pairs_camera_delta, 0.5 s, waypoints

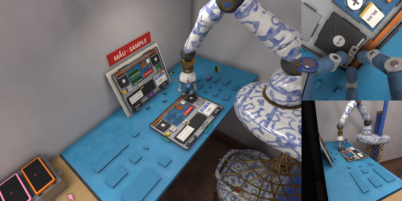R 210 -47 1123, 12 73 67, -80 -32 50, 18, tips 0 -16 147, 15 9 146, -15 8 147. Base. Camera 775, -12 -73 -67

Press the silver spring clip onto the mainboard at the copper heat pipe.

position x=+0 y=+0 z=+0 grip=-14 thumb thumb_x=+0 thumb_y=+3 thumb_z=+0 index index_x=-7 index_y=-5 index_z=+0 middle middle_x=+9 middle_y=-5 middle_z=+0 | base forward=+0 left=+0 turn_left=+0.0
